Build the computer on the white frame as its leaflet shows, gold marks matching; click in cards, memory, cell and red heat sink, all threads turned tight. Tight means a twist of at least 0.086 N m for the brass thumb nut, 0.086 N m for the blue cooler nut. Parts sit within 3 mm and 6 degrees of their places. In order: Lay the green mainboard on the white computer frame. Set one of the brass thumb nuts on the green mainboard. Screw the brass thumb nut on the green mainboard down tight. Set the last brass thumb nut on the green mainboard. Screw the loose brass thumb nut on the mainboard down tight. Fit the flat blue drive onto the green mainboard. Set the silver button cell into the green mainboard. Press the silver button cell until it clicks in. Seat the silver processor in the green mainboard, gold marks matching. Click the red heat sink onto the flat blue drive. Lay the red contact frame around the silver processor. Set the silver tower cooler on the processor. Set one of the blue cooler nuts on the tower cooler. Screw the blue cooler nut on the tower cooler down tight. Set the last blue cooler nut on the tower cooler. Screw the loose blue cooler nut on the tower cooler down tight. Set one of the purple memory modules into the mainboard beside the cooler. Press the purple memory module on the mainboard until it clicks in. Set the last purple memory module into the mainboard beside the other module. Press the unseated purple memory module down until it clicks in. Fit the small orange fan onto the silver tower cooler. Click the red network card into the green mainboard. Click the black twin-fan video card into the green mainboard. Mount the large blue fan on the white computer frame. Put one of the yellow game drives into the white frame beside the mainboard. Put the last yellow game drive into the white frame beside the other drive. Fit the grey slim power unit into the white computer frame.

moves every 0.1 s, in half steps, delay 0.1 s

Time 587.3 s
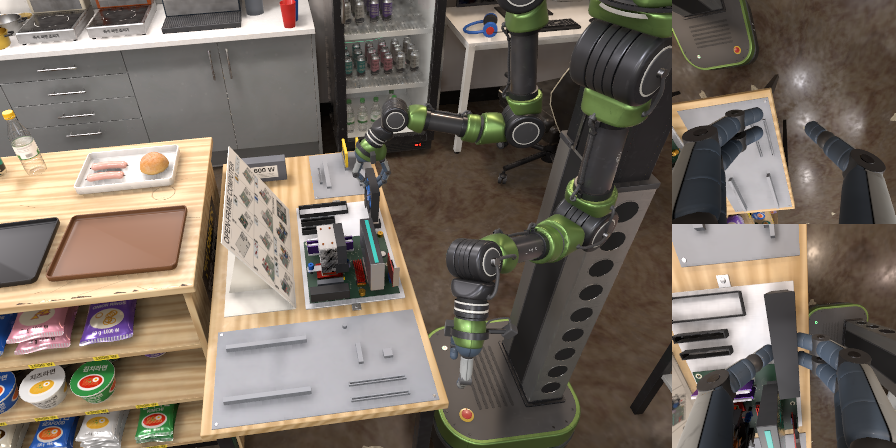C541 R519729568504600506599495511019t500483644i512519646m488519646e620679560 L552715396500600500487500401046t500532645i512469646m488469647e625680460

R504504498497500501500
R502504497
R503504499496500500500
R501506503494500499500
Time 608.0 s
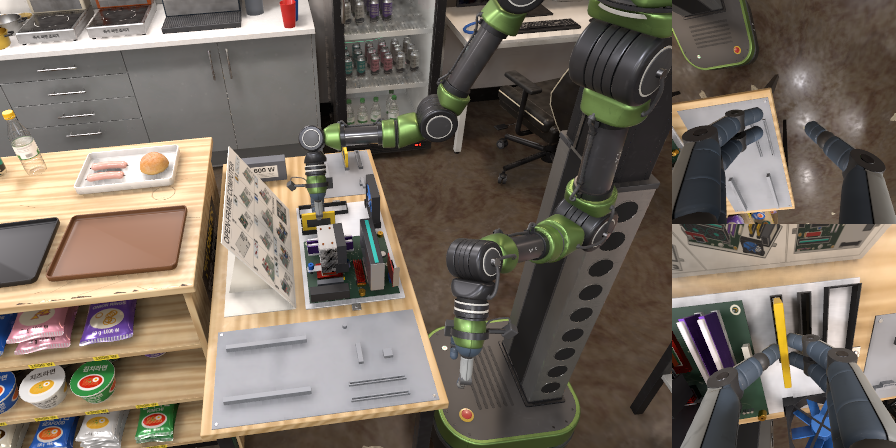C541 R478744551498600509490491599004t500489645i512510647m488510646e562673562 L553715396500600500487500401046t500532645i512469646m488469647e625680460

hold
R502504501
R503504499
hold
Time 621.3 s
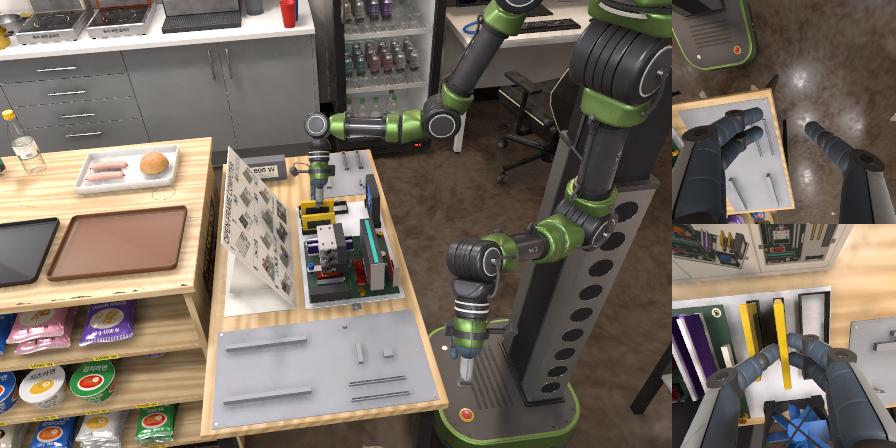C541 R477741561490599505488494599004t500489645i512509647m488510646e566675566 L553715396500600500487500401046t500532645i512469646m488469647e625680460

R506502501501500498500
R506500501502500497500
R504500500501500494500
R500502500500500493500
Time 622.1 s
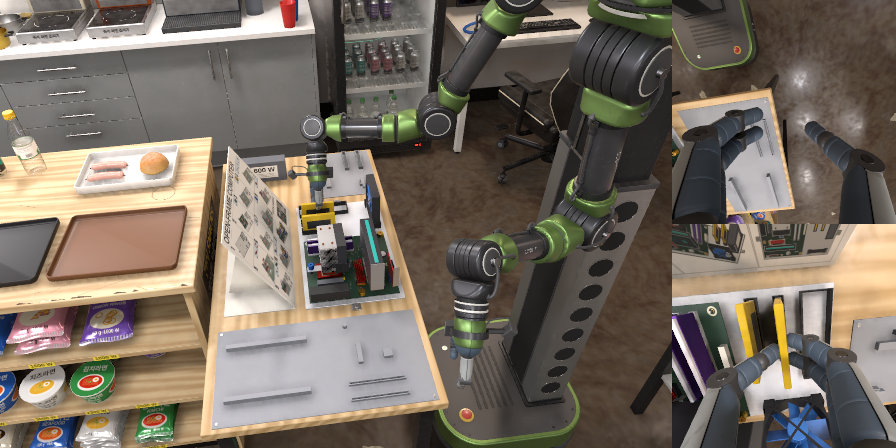C541 R477743561495600506488493599004t500489645i512509647m488510646e563673566 L552715396500600500487500401046t500532645i512469646m488469647e625680460

R498508499
R500510500t500516493i500485493
R500510500
R502510501
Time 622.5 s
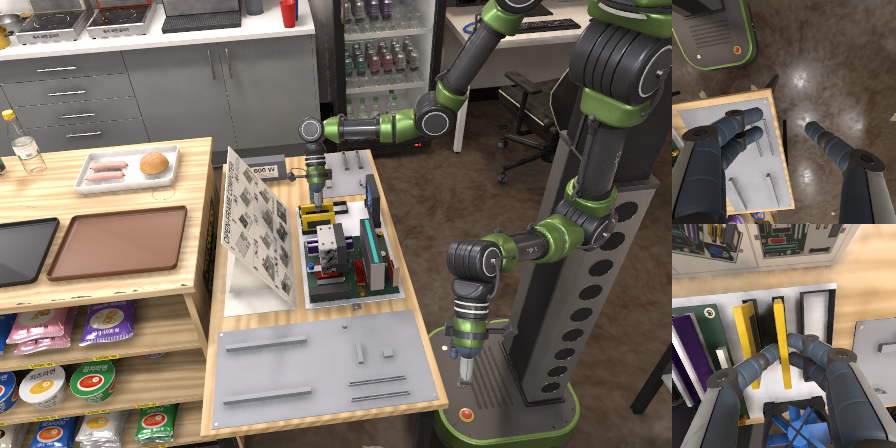C541 R476744561496600506488494599004t500489645i512509647m488510646e562673566 L553715396500600500487500401046t500532645i512469646m488469647e625680460

R503508499
hold
R503502499
R503504499
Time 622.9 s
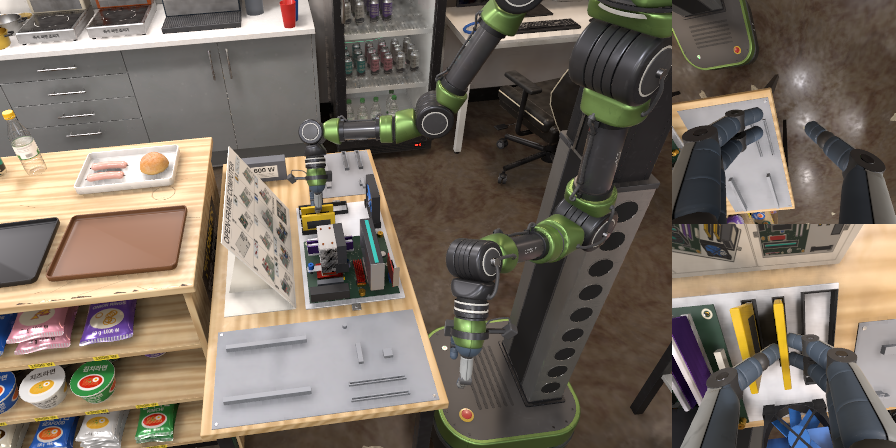C541 R476746561496600506488493599004t500489645i512509647m488510646e561673566 L552715396500600500487500401046t500532645i512469646m488469647e625680460

hold
R502504501
hold
R502498501
hold
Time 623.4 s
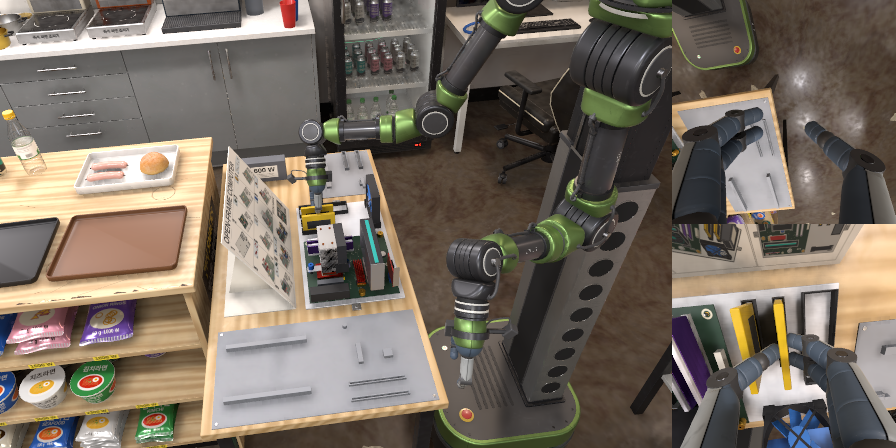C541 R476746561496600506488493599004t500489645i512509647m488510646e561672566 L553715396500600500487500401046t500532645i512469646m488469647e625680460

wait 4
Rt500514494i500487495m500489496
Rt500506498i500495498m500496499
Rt500499500i500501500m500501500
Rt500498500i500502500m500502500
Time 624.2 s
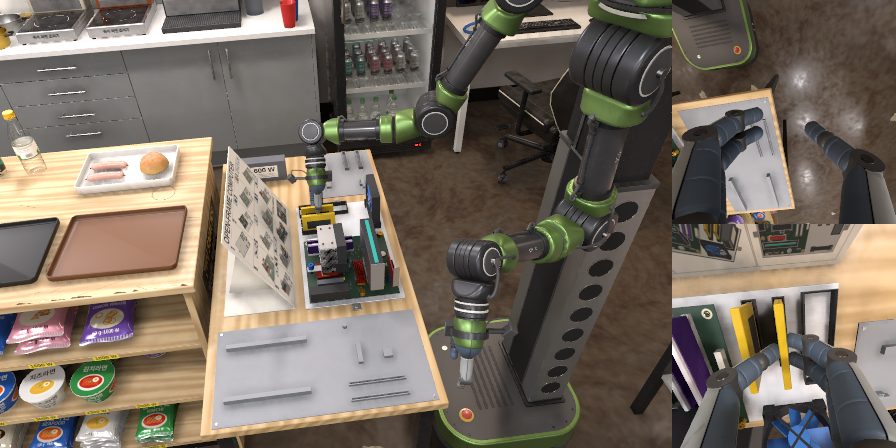C541 R476746561496600506488493599006t500488645i512510647m488511647e561673566 L553715396500600500487500401046t500532645i512469646m488469647e625680460

Rt500497500i500503500m500503500
Rt500497500
hold
Rt500499500i500502500
Rm500501500
R503490499i500501499
R503478499
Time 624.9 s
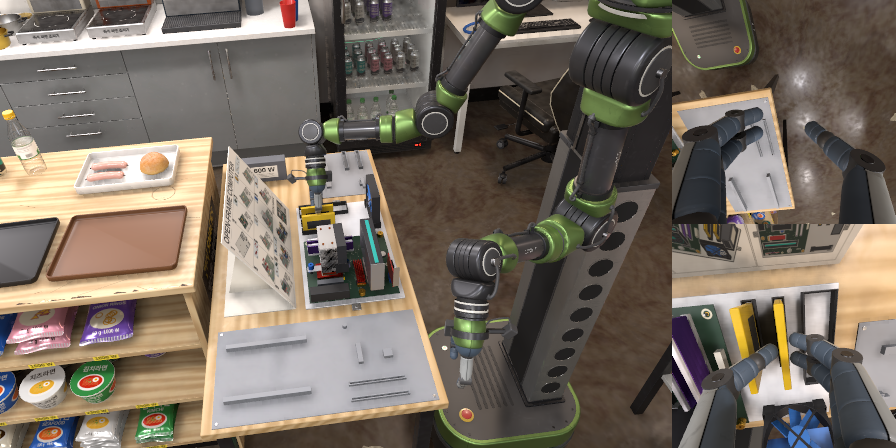C541 R476746561496600506488493599013t500485646i512514647m488514647e561673566 L552715396500600500487500401046t500532645i512469646m488469647e625680460

R503470499
R502472501
R502482501
hold
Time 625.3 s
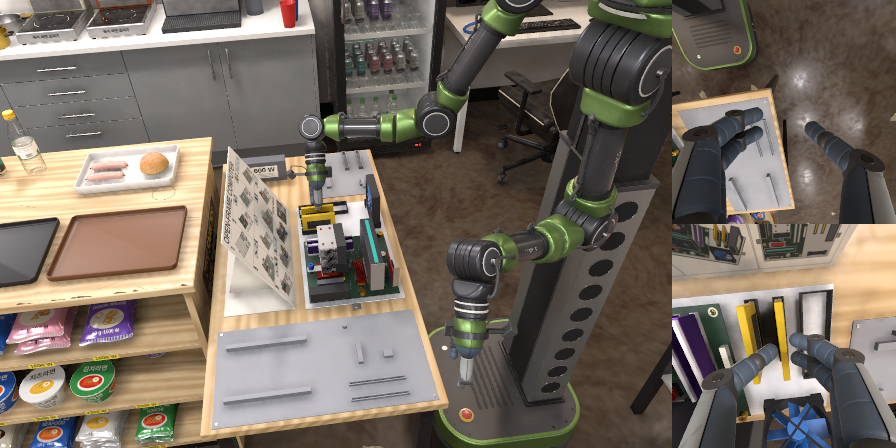C541 R476742561496600506488493599013t500485646i512514646m488514647e562673566 L553715396500600500487500401046t500532645i512469646m488469647e625680460

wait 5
R502498501
hold
hold
R500490500
R500480500
R500466500
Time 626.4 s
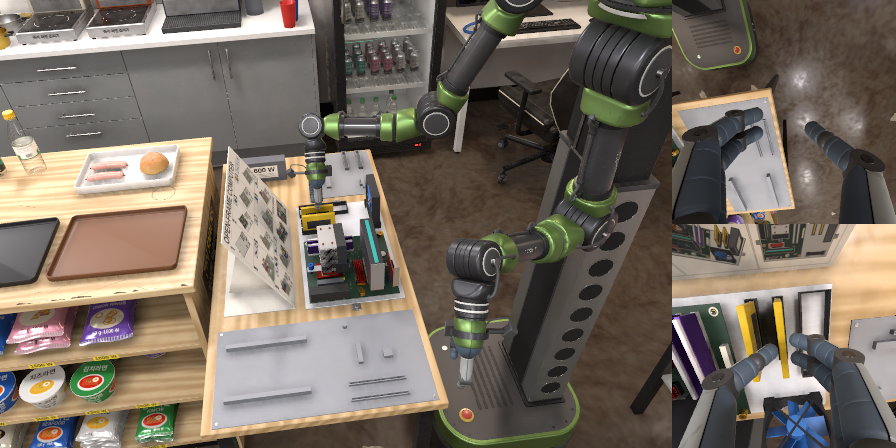C541 R477741562496600506488493599013t500485646i512514646m488514647e562673566 L552715396500600500487500401046t500532645i512469646m488469647e625680460

R503460499
R503464499
R503474499
hold
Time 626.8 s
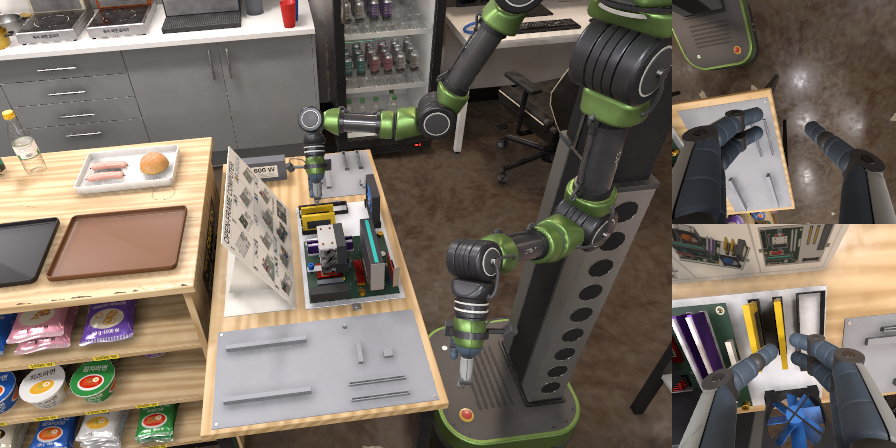C541 R476735561496600506488493599013t500485646i512514646m488514647e563673566 L552715396500600500487500401046t500532645i512469646m488469647e625680460

hold
hold
hold
B501497500
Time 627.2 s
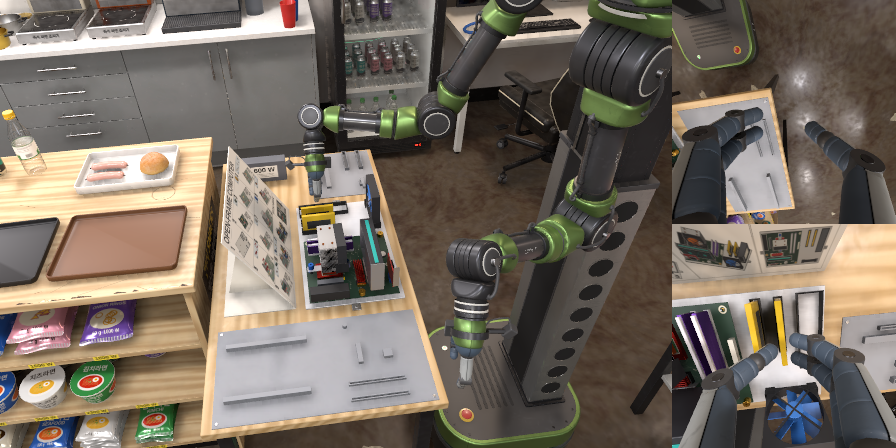C541 R476734561496600506488493599013t500485646i512514646m488514647e563673566 L552715396500600500487500401046t500532645i512469646m488469647e625680460

B504490500
B509479500
B514468500
B519459500
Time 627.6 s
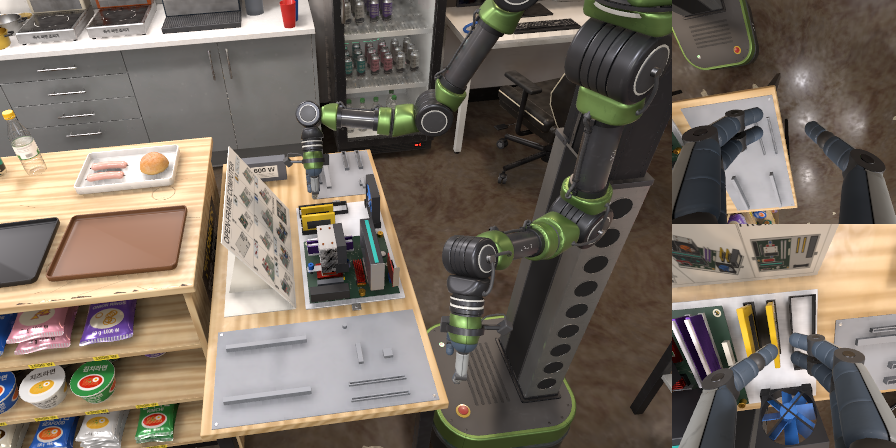C541 R474733566495600507488493599013t500485646i512514646m488514647e560673570 L550716401499600501487500401046t500532645i512469646m488469647e623680464

B522451500
B524445500
R502498501 B526441500
B527440500
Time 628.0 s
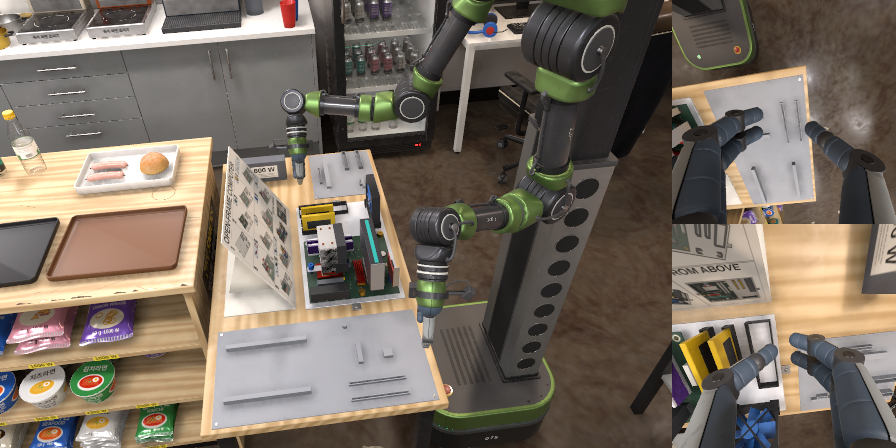C541 R461734588496600506488493599013t500485646i512514646m488514647e549673589 L537715423500600500487500401046t500532645i512469646m488469647e612680483

B526441500
B524444500
B523449500
B520455500
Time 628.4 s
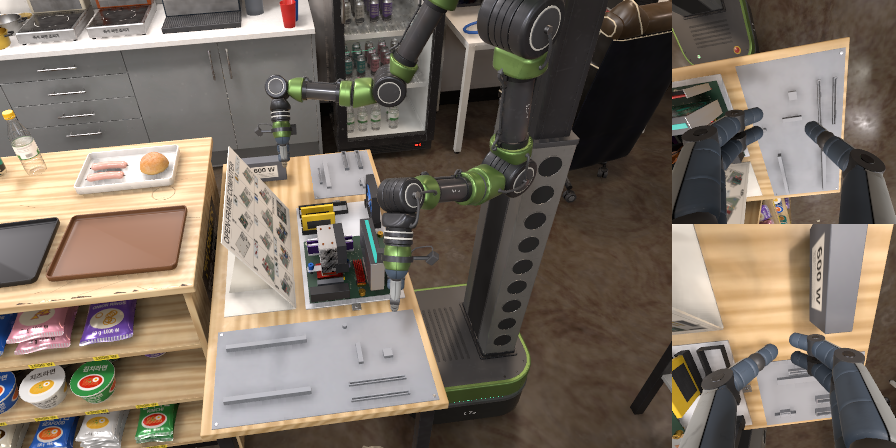C541 R447734612496600506488494599013t500485646i512514646m488514647e535673613 L523715447500600500487500401046t500532645i512469646m488469647e598680507

B516464500
B512473500
B507484500
hold
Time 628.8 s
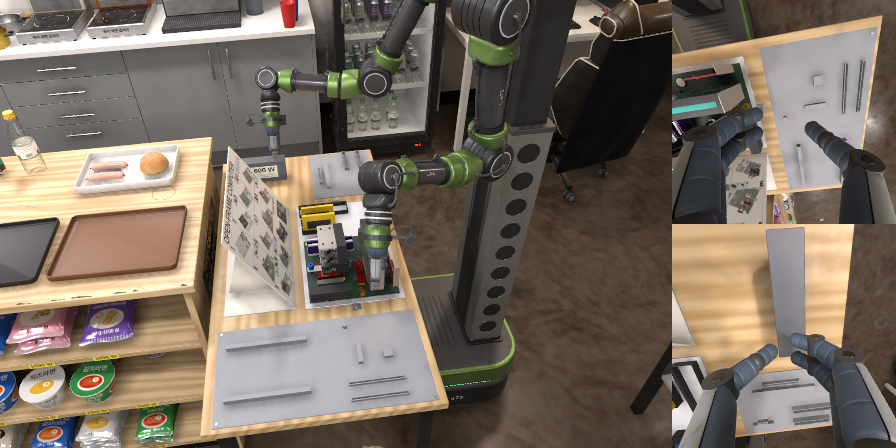C541 R439734626496600506488494599013t500485645i512514646m488514647e526673629 L515715461500600500487500401046t500532645i512469646m488469647e589680523

hold
hold
hold
hold
